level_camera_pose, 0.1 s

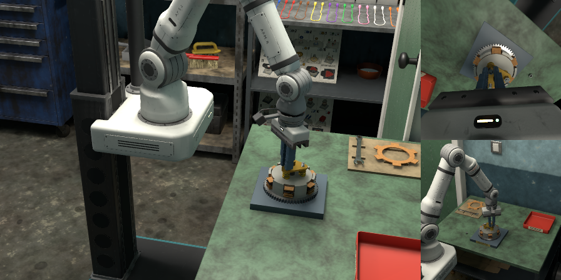R 204 777 1265, 0 100 0, -40 0 91, 12. Base. Camera 890, 0 49 87, 100 -1 0
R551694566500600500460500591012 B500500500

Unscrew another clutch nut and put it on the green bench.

R551694566499600501421499561000
